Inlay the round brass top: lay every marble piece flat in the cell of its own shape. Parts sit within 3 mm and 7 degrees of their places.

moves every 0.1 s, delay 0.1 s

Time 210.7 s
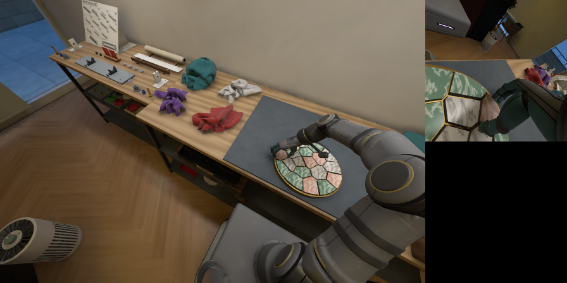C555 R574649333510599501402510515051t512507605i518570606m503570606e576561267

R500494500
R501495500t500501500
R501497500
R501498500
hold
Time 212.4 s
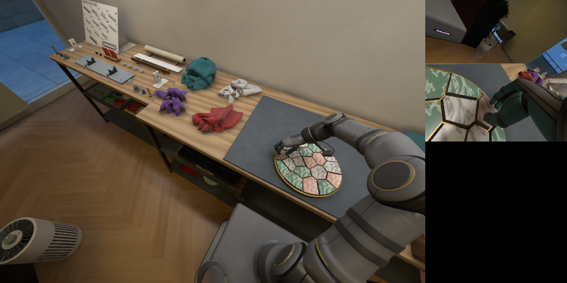C555 R575647334500600501401500515016t513524604i518552605m503553605e579563268

Rt500501500i500501500m501500500
Rt500503500i500499500m500498500
Rt500506498i500497499m500497499
Rt499500500i499500500m499500500
Rt500499501i500502501m500501501
Rm500501501
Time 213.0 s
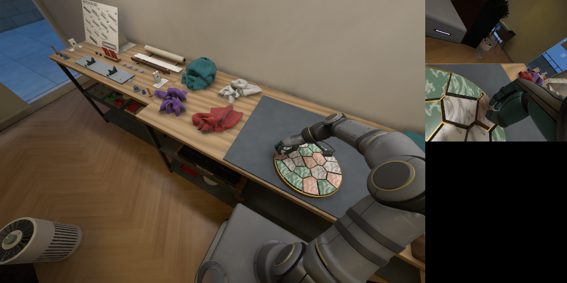C555 R575647334500600500401500515010t513528603i517550605m503552605e579563268

R500501500
R500502500i500501500
R500503500499500500500
R500503499
R500503499
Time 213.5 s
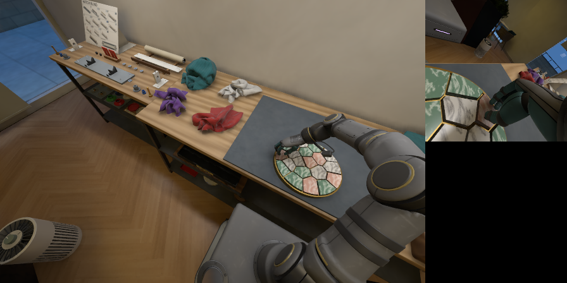C555 R575648334500600500401500515014t513526605i518553606m503552605e580564268

hold
R501502500
R501503500
R500500500
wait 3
R501500500t499500499
hold
hold
R501496500
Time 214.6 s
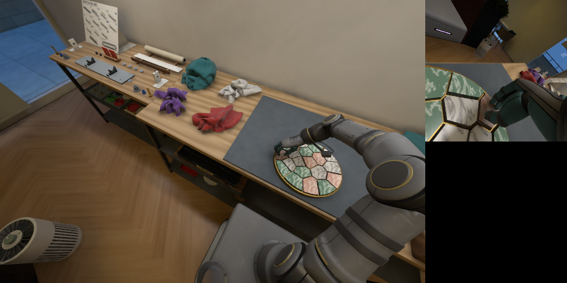C555 R575648334500600500401500515014t512526604i518553606m503552605e580564268

R501492500
R501490501t501500501
R500492500501500500500
R500494500
hold
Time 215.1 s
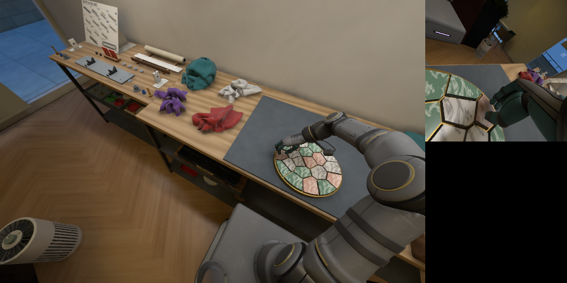C555 R575645334500600500401500515014t513526605i518553606m503552605e579563267

R501499500
hold
hold
R505489500m500501500
R512477500t500494500i500505500m500506500
R525464500t500489500i500511500m500512500
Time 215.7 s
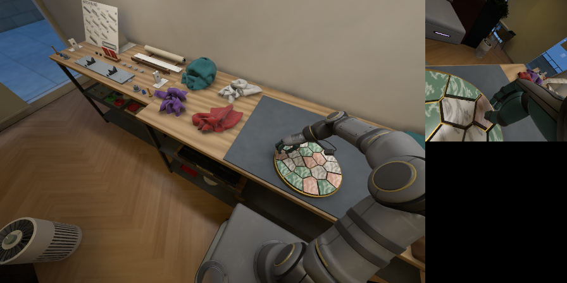C555 R576643334500600500401500515015t513526605i518553606m503553605e579562266

R537458499t500484500i500516500m500516500
R545457499t500482500i500518500m500517500
R547461499t500481500i500518500m500518500
R544471500t500481499i500518499m500519499
R537480500t500483498i500515498m500517499
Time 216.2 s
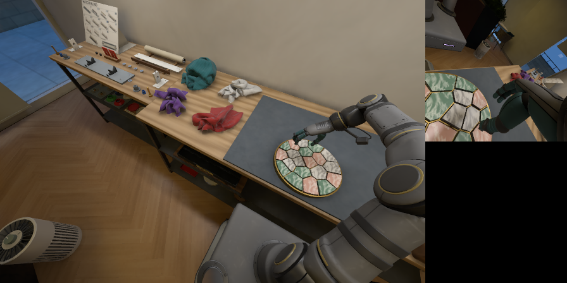C555 R593624334500600501401500516061t513503605i518576606m503576606e583565267

R526493500499500499500i500510498
R515501500i500505499
R506504500
hold
hold
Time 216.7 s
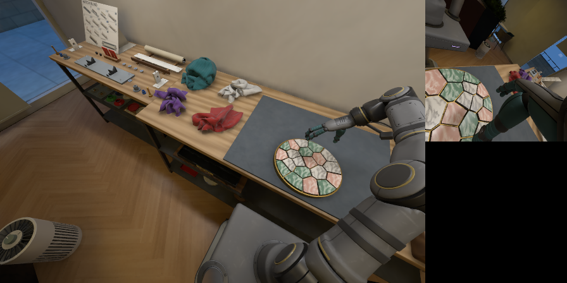C555 R602622334500600500401501516081t513489603i518589604m503590605e586569268

hold
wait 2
R509499494500506500500t500505501i500491501m500493500
R519501487500513500500t500511501i500486501m500488500
R532512478500521501500t500513501i500486501m500487501
R539526473501526501500t500504500i500499500m500499500
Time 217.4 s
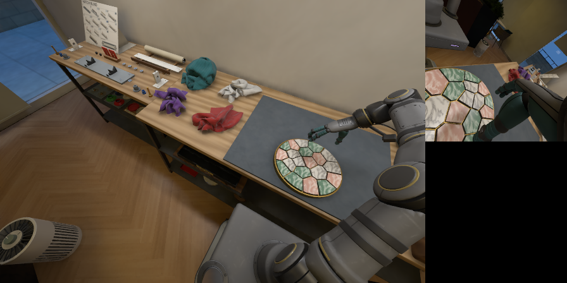C555 R607623331500600500403501525071t513496604i518579605m503582605e587567265

R541537472501528500500t500507500i500498500m500498500
R538540474500525500500t500504500i500498500m500495500
R529537480500519500500i500498500m500498500
R520532486500513500500t500508500i500495500m500496500
R510524493500507499500t500501500i500501500m501500500
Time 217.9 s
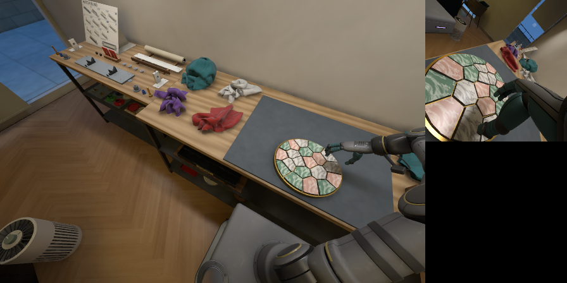C555 R623639320499600500420499560059t513504604i518575605m503576605e592567257

R504516497t500504500i500497500m500498500
Rt500498500i500501500m500498500
hold
R500500500
hold
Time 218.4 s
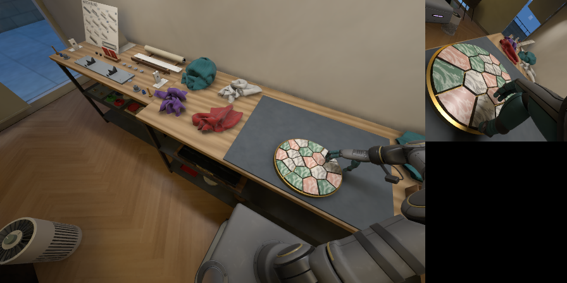C555 R625645319500600500422500563056t513506605i518574605m503574605e593568257

hold
hold
hold
R500500501
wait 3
R495488502t500496500i500503500m500503500
R489474506t500491500i500508500m500508500
R480459512t500486499i500513499m500514500
R474453516t500487499i500512499m500513500
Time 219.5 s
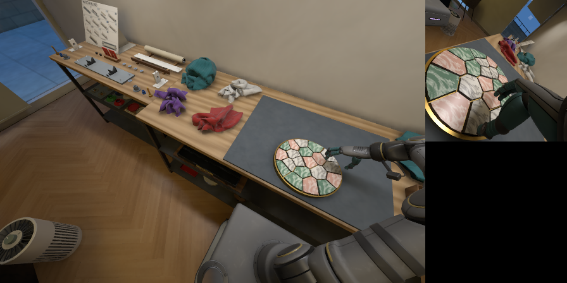C555 R621637321500600500422500563071t513498605i518581606m503581605e589565257

R472455517
R475464516i500503499
R481478512
R487489508
hold
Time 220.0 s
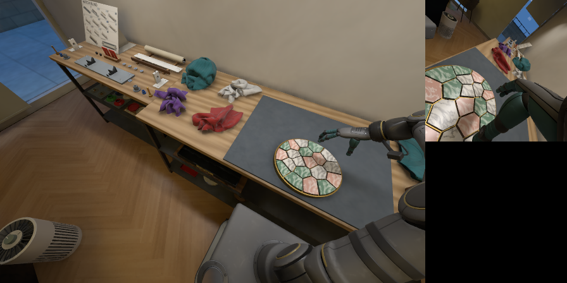C555 R611622328501600500422500563081t513490603i518589604m503589605e582559257

R498499502
hold
hold
hold
hold
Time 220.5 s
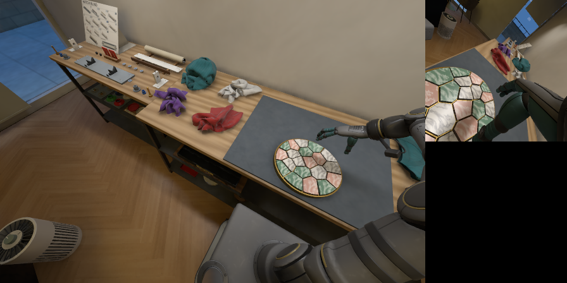C555 R610622328500600500422500563081t513490603i518589604m503589605e582559257

hold
hold
hold
hold
hold
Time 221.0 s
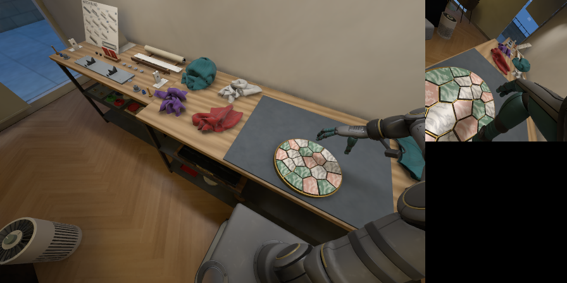C555 R610622328500600500422500563081t513490603i518589604m503589605e582559257

done
